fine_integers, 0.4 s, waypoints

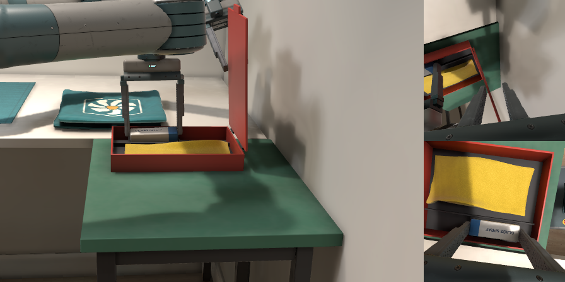R 516 135 840, 3 -10 -99, -99 12 -4, 110. L 706 141 1000, 16 -74 -65, 95 -8 31, 38. Base. Camera 278 -1252 1255, 25 92 -30, 97 -25 4
51591,13542,83976,20489,-23150,1492,11030,70581,14082,99982,18179,14559,-4830,3797,0,0,0

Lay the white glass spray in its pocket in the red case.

51689,13812,82984,19652,-22024,2363,10234,70575,14082,99995,18185,14561,-4822,3795,-11,-58,-4
